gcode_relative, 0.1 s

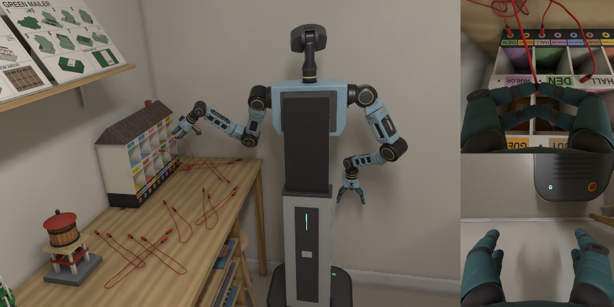R 265 -200 658, 0 0 -100, 0 100 0, 112, tips 19 -66 131, 19 66 131, -19 66 131, -19 -66 131. L 120 716 1062, 1 71 -70, -100 2 0, 2, tips 19 8 108, 19 -10 109, -19 -5 107, -19 5 107. Base. Camera -1611 -127 1681, 89 28 -36, 27 -96 -8

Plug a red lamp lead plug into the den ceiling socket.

T2 G91 G1 X-1.4 Y5.7 Z-6.0 A0.0 B0.0 C0.0 S0.0
T2 M100 (thumb) 0.0 -1.6 -1.5
T2 M100 (index) 0.0 2.0 -1.9
T2 M100 (middle) 0.0 2.7 -2.5
T2 M100 (ring) 0.0 -2.7 -2.1
